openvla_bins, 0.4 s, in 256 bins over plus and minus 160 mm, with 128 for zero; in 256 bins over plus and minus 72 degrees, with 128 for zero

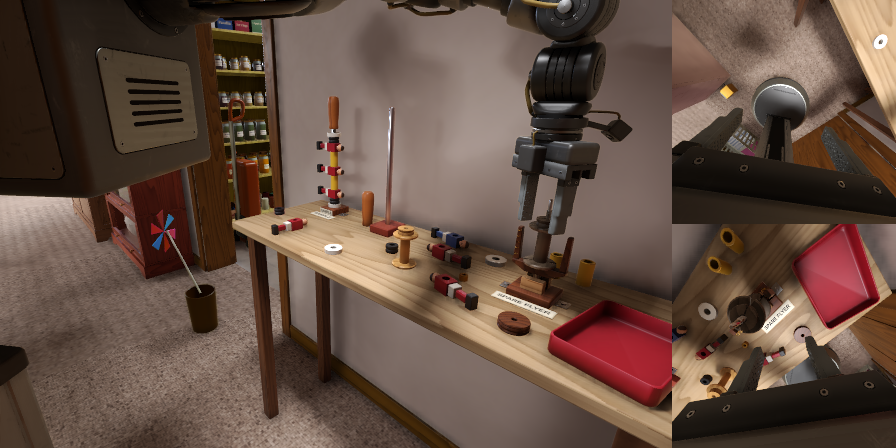R 316 -7 561, 1 95 33, 19 32 -93, 58. L -323 -187 595, 1 95 33, 99 4 -15, 110. Camera 1081, -1 -95 -33

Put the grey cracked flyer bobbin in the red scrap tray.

154 96 151 128 128 128 134 128 128 128 128 128 128 255
